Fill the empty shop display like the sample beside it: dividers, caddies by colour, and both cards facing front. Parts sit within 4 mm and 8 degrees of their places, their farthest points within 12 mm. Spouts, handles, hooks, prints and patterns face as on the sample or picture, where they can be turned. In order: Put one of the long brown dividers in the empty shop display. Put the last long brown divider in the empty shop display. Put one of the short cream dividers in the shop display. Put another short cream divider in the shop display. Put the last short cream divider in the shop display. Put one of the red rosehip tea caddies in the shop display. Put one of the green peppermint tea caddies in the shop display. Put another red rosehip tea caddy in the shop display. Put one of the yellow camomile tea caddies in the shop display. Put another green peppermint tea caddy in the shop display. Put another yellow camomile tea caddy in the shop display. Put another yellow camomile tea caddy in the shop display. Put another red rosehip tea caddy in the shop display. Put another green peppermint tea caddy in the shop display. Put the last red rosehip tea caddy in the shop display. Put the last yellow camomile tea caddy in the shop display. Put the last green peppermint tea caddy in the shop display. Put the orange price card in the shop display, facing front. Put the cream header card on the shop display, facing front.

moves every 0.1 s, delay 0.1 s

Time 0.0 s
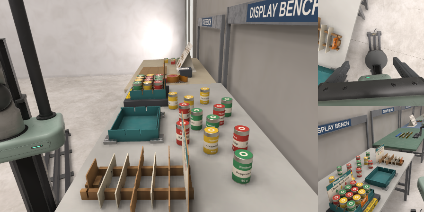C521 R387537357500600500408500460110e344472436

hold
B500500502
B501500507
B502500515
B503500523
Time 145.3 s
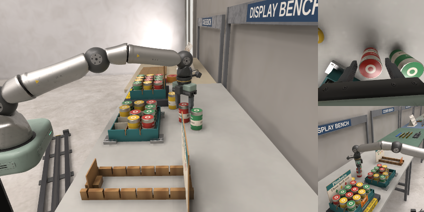C521 R524604481500600499564500423070e437538461

R500500501500500500471
hold
R500500500
hold
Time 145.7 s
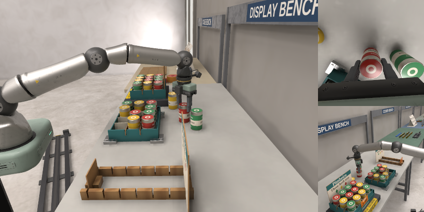C521 R524604481500600499564500423051e437538461

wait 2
R500495500
R498488500
R493478500
R487470500
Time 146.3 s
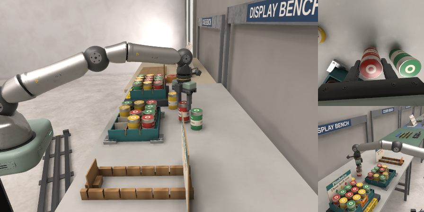C521 R524600481500600499564500423051e436536461

R477464500
R469462499500499500500e469446506
R462462499e464447505
R459466499500499501500e462451501
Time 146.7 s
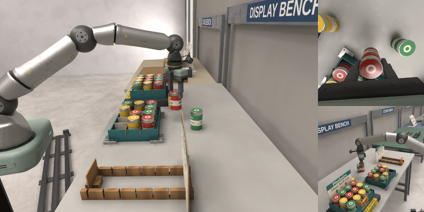C521 R512585481501600500564499423051e427517462

R456474499500498501500e461455499
R453484499e459459497
R450495499
R448502499500499501500
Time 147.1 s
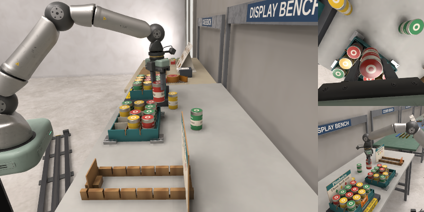C521 R492575479500600500566500425051e409497461

R452505499500498501500
R459505499
R471504499
R483503500
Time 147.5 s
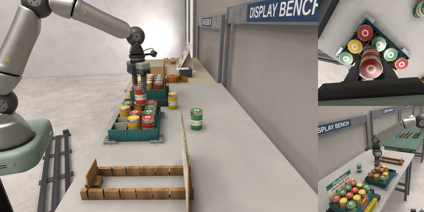C521 R473577478500600500567500426051e393485457

R493501500
hold
hold
hold
R500506500500499500500
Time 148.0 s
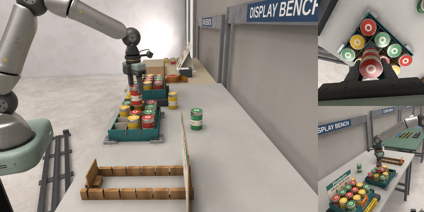C521 R470578478499600500567500426051e390483456

R500514500
R500524500
R500530501
R500531501
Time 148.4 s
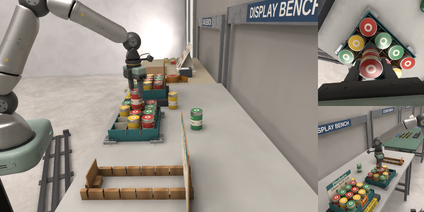C521 R470584478499600500568500426051e392484457

R500529500
R500526499500500499500
R500525500
R500519500
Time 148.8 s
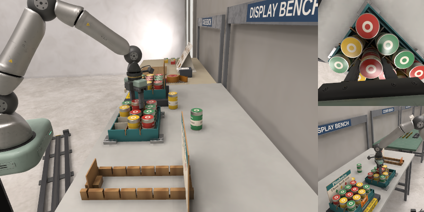C521 R470597478500600500568500426051e397488460

R500511500
R499504500
hold
hold
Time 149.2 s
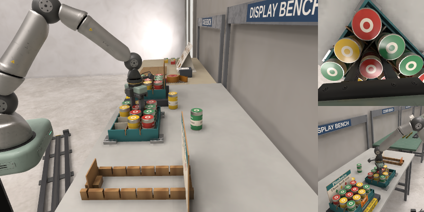C521 R470603478500600500568500426051e399490461

R500501500500500500510
R500501500500500500508
hold
R500500500
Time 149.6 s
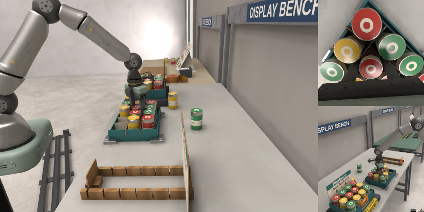C521 R470603478500600500568500426059e399490461

R500499500
R500495500
R500489500
R500478500
R501467501e486491498
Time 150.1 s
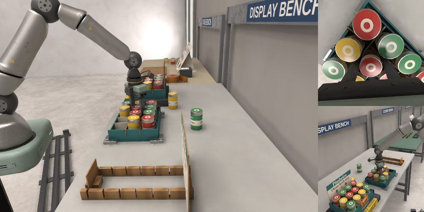C521 R470601478500600500568500426059e398489460

R505463505
R511466512
R521478520501501499500
R529490528502502498511
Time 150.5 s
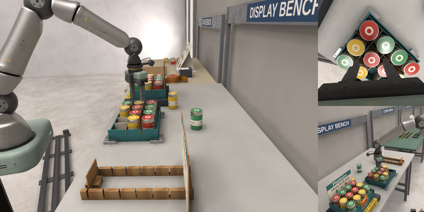C521 R472586481500600500568500426059e394486460

R535501534502503498500
R538507538502502497500
R540509539503502497500
R540509539503503497500
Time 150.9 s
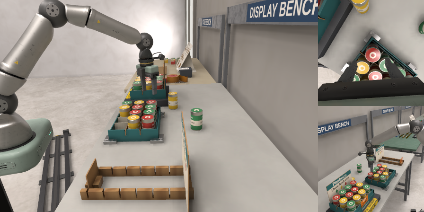C521 R486584496503600503565500424070e403495467

R540509538503503496500
R539509539502502496500
R537508536502502497500
R533507532502502497500
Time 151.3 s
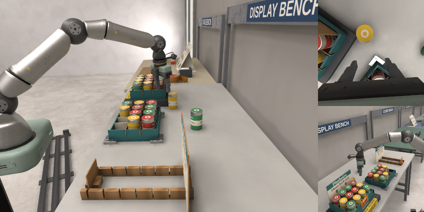C521 R503588513508600506562500422070e417513475

R524505524502501498500
R515503516502501498500
R508501507
hold
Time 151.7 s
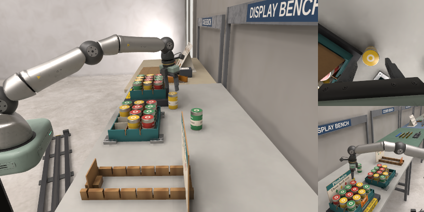C521 R513591525511599508560500420070e427534478

hold
hold
R500507500
R500515500500499500500
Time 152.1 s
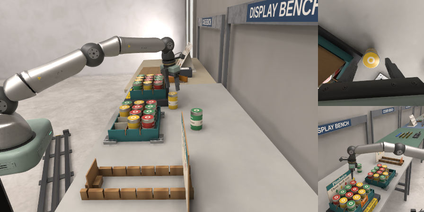C521 R514591525511599509560500420070e427535479

R500524500
R500528500
R500522500
R500513501
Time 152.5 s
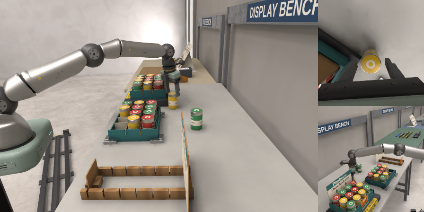C521 R514600525511599509561500421070e427535479

hold
R500502500
R500500499500500500471
hold
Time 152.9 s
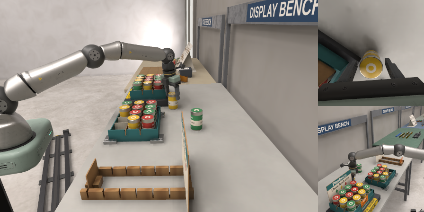C521 R514603525511599509561500421070e427536480

hold
hold
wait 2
R500495500
R499489499
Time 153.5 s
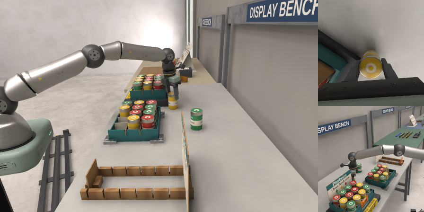C521 R514604525511599509561500421051e427536480

R495481496
R491474492
R484467486500499500500
R478465479
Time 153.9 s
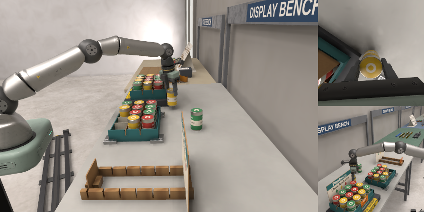C521 R512596523511599509561500421051e425529478

R474465475500499500500e471450490
R472467473
R469472471499499500500
R468478468499498501500
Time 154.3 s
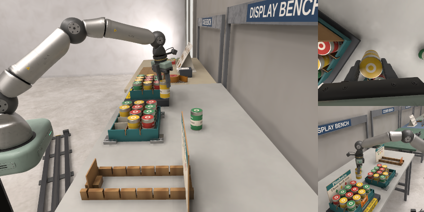C521 R501581513511599509562500422051e412507473

R467487468
R465494467500499500500
R463499465500498500500
R463502464
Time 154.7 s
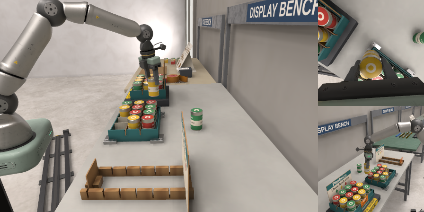C521 R487575498511599509564500423051e399491464

R463503464499499501500
R462502465499498501500
R462503465
R464504465500499500500
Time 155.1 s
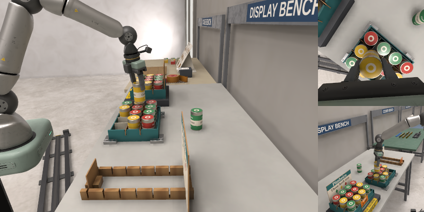C521 R471576481511599509566500425051e386480453

R468503469500499500500
R473502474500499501500
R481502482500499501500
R489502489
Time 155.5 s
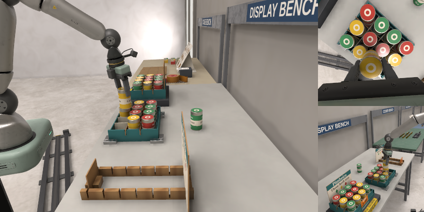C521 R457577467511599510567500426051e374475443

R496501495
R499500499
hold
hold
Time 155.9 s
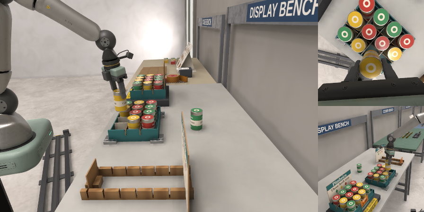C521 R454578464510599510567500426051e372474441

R500506500
R500513500
R500523500
R500530500
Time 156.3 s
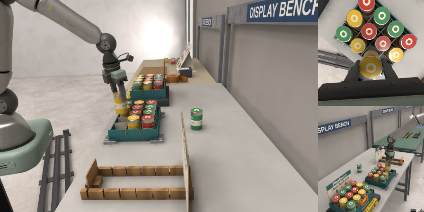C521 R454582464510599510567500426051e373474442

R500531501
R500528501
R499527500
R500525499
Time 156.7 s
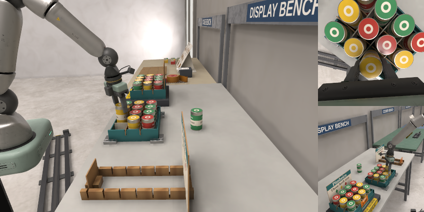C521 R454595465510599510567500426051e380477446

R500519500
R500511500
R500504500
hold
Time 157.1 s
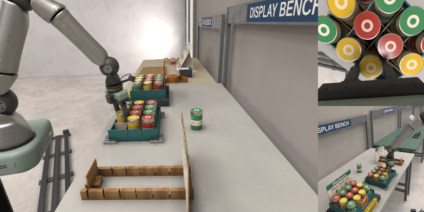C521 R454602464510599510567500426051e386479448

hold
R500500500499500500510
R500500500499500500508
hold
hold
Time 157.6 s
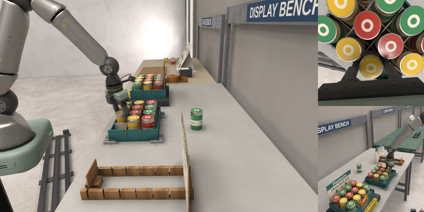C521 R454603464510599509567500426059e386479448

R500499500
R500495500
R500490500
R500480500
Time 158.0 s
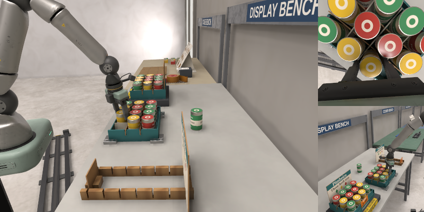C521 R454601464510599509567500426059e385479448

R501469500
R505464500
R512464499
R524474498500499500500e503501503
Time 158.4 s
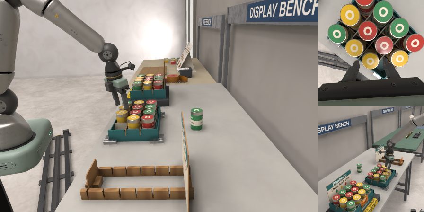C521 R456587464510599509567500426059e379476445

R535485498500499500511
R545497498500499500500
R551504496500499500500
R553507496500499500500
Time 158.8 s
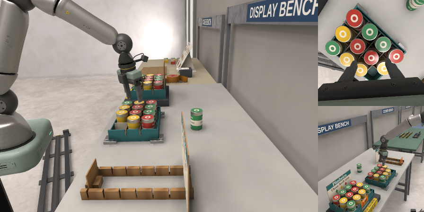C521 R472582464510599509569500427070e386479448

R553508497501499500500
R552507497501498499500
R553507497
R553507497500499499500
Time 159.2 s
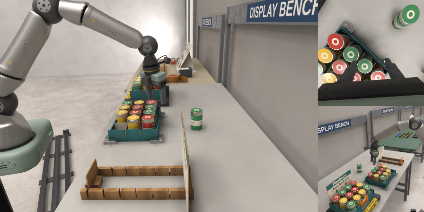C521 R496585463510599510570500429070e405490451

R553508497
R553507497500499499500
R552506497
R547506497500499500500
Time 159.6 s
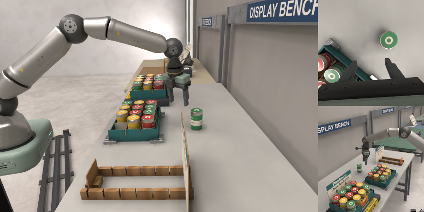C521 R519588463509599510571500430070e423508451

R540505498
R529503499500499499500
R517502499
R508500499
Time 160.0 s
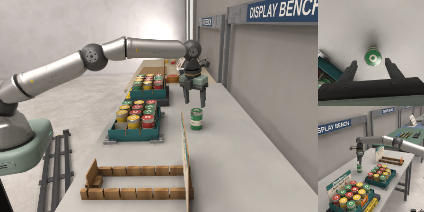C521 R534590462509599510572500431070e438533447

hold
hold
hold
R500507501
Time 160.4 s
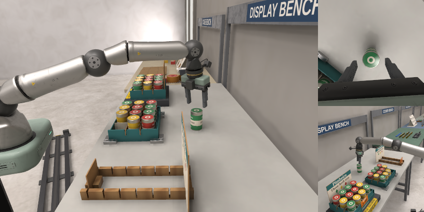C521 R536590462509599510572500431070e440538446

R500516501
R501524500
R500528500
R500523500
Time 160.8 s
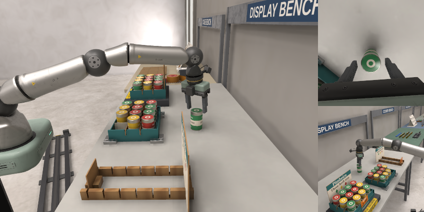C521 R536598462509599510572500431070e440538447

R500513501
R500505500
hold
hold
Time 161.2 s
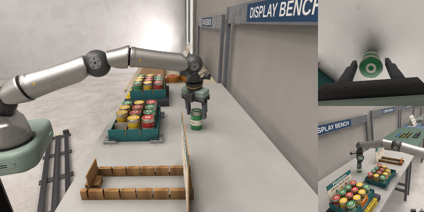C521 R536604462510599510572500431070e440539448

R500500500501500500471
hold
hold
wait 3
R500495500
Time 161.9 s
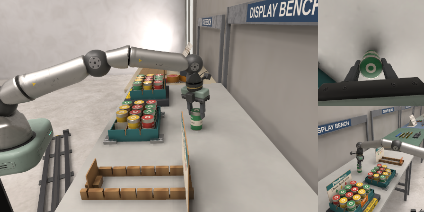C521 R536604462509599511572500431051e440539447

R498489500
R492480499
R484473498e484462508
R473469497500501500500e475448510
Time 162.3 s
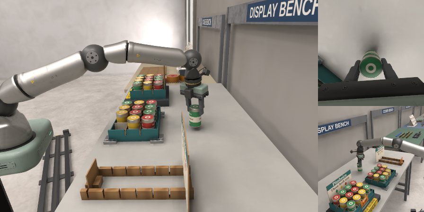C521 R533597462510599511572500431051e439534448

R463469495e466440507
R455471494499501500500e461441504
R452474494
R451476495500501501500
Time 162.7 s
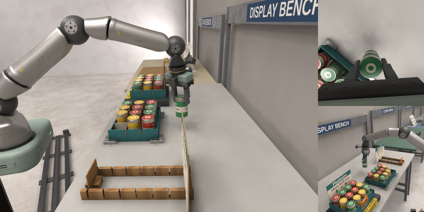C521 R516585459511599510571499430051e424509450

R450477494500502501500
R449483493
R448489494500501501500
R447496493500501501500
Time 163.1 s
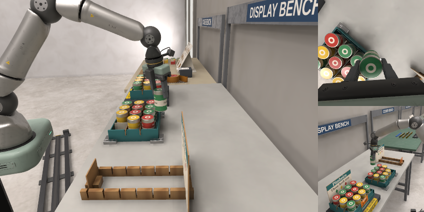C521 R494576456511599510570500428051e405490448

R446500493500501501500
R446502493500502500500
R446503494
R451504494500501501500
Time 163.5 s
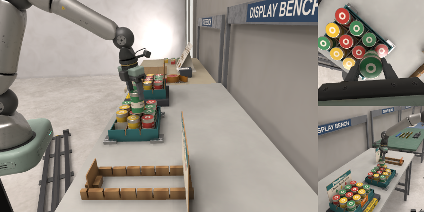C521 R470576452511599510568500427051e386478443

R459504495
R471503497
R482501498
R493501499
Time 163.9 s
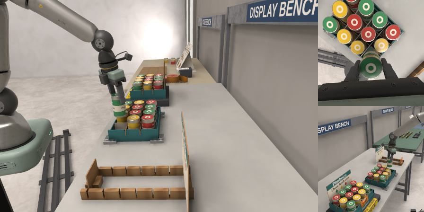C521 R454577450511599510568500426051e371473438

hold
R500500500
R500499500500501500500
hold
hold
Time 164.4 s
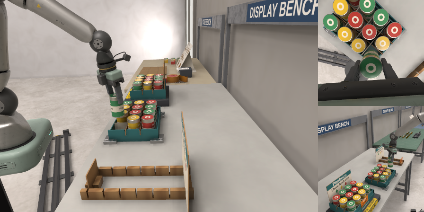C521 R453578449511599510567500426051e370473437

R500506500
R500514499499500500500
R500524499
R500530500
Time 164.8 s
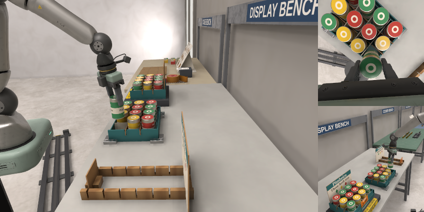C521 R453581449511599509567500426051e371473438

R500531500
R500528500
R500527500e518507509
R500526500
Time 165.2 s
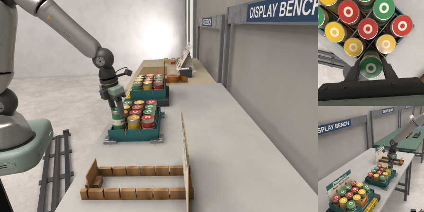C521 R453594449511599509567500426051e379476441

R500519500
R500511500
hold
hold
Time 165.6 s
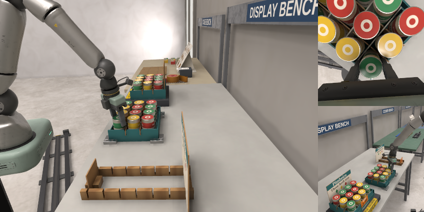C521 R454602449511599509567500426051e385478443

R500501499500500500510
R500501499500500500508
hold
hold
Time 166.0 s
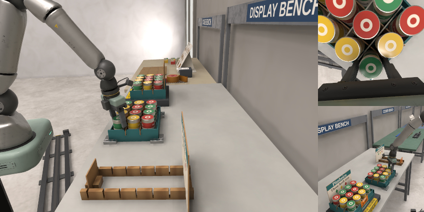C521 R454603449510599509567500426060e386478443

R500499500
R500495500
R500489500
R500479500
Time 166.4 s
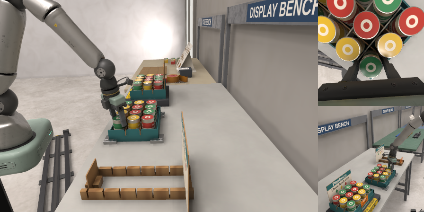C521 R454601449511599509567500426059e385478443

R500469499
R498464494500497500500
R498466486499495501500
R496477473499492502500
